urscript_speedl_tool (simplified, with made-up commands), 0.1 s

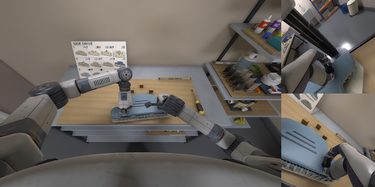R 120 569 310, 0 100 0, 0 0 100, 20, tips 14 28 124, 24 63 126, 6 64 125, -10 42 56, -22 42 51. L -100 569 286, 0 100 -1, 1 1 100, 20, tips 18 -29 124, 24 -63 125, 6 -64 126, -10 -42 56, -22 -42 51. Base. Head 0 54. Camera 674, 0 81 58, 100 0 0

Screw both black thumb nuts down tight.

right: speedl(in_tool([0.000, 0.000, 0.000, 0.00, -0.01, -0.18]), a=5)
right: rq_move(202)
right: set_thumb([-0.010, -0.050, 0.000])
right: set_index([0.001, 0.031, -0.001])
right: set_middle([0.000, 0.031, 0.000])
right: set_ring([0.000, 0.000, 0.000])
right: set_little([0.000, 0.000, 0.000])
left: speedl(in_tool([-0.010, 0.000, 0.000, 0.00, 0.00, -0.17]), a=5)
left: rq_move(202)
left: set_thumb([0.010, 0.041, 0.000])
left: set_index([0.000, -0.031, 0.000])
left: set_middle([0.000, -0.031, 0.000])
left: set_ring([0.000, 0.000, 0.000])
left: set_little([0.000, 0.000, 0.000])
set_base([0.000, 0.000, 0.00])
set_head([0.00, 0.00])
